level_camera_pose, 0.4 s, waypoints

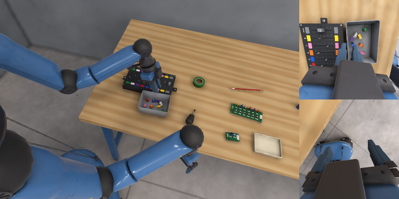R 149 817 263, 0 100 0, 59 0 -81, 94. L 55 759 580, 29 95 -11, -43 3 -90, 17. Camera 1660, 2 83 56, 100 -3 0
R537704316500600500559500419094 L514690395529595489457503410017

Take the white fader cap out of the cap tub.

L516692390521597488424508436017
